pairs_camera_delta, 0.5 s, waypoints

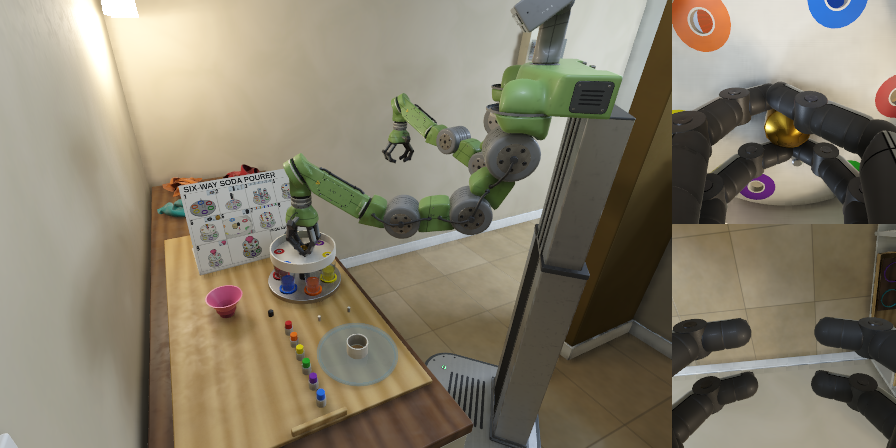R 281 -283 1677, 1 89 46, -95 16 -28, 34, tips 19 -25 130, 18 25 130, -18 24 130, -18 -25 130. L -98 76 1127, 1 89 46, -94 -15 29, 0, tips 22 -3 138, 18 -10 146, -18 -1 141, -18 10 146. Base. Camera 719, -1 -89 -46

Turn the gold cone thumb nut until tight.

R: position x=-1 y=+0 z=+0 rotation rx=+0.1 ry=+0.0 rz=+0.0 grip=+1 thumb thumb_x=+0 thumb_y=-1 thumb_z=+0 index index_x=+0 index_y=+1 index_z=+0 middle middle_x=+0 middle_y=+0 middle_z=+0 ring ring_x=+0 ring_y=+0 ring_z=+0 | L: position x=-2 y=-1 z=+0 rotation rx=+0.1 ry=+0.3 rz=+0.1 grip=+45 thumb thumb_x=-4 thumb_y=+33 thumb_z=+7 index index_x=+0 index_y=-20 index_z=+1 middle middle_x=+0 middle_y=-29 middle_z=+5 ring ring_x=+0 ring_y=+21 ring_z=+0 | base forward=+0 left=+0 turn_left=+0.0
